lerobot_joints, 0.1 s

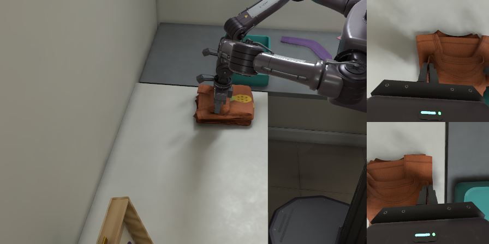R joints 94 20 -124 74 -51 7 -52, 597 -123 63, 17 6 -98, 33 -94 -1, 3. L joints 95 8 -121 77 -61 5 0, 536 42 73, 10 3 -99, 34 -94 1, 4. Torso joints 768. Base. Camera 44 1364 1245, 33 -67 -66, -90 -43 -1
{"right_j1.pos": 94.3, "right_j2.pos": 19.9, "right_j3.pos": -123.8, "right_j4.pos": 73.6, "right_j5.pos": -51.1, "right_j6.pos": 6.5, "right_j7.pos": -52.2, "right_grip.pos": 3, "left_j1.pos": 95.2, "left_j2.pos": 8.5, "left_j3.pos": -120.9, "left_j4.pos": 77.4, "left_j5.pos": -61.1, "left_j6.pos": 5.1, "left_j7.pos": 0.3, "left_grip.pos": 4, "t1.pos": 768.1, "forward.pos": 0.0, "left.pos": 0.0, "turn_left.pos": 0.0}

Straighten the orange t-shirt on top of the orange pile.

{"right_j1.pos": 94.0, "right_j2.pos": 19.6, "right_j3.pos": -124.0, "right_j4.pos": 73.2, "right_j5.pos": -51.0, "right_j6.pos": 6.5, "right_j7.pos": -52.3, "right_grip.pos": 0, "left_j1.pos": 95.0, "left_j2.pos": 8.3, "left_j3.pos": -121.0, "left_j4.pos": 77.0, "left_j5.pos": -61.1, "left_j6.pos": 5.3, "left_j7.pos": 0.1, "left_grip.pos": 0, "t1.pos": 767.7, "forward.pos": 0.0, "left.pos": 0.2, "turn_left.pos": 0.0}
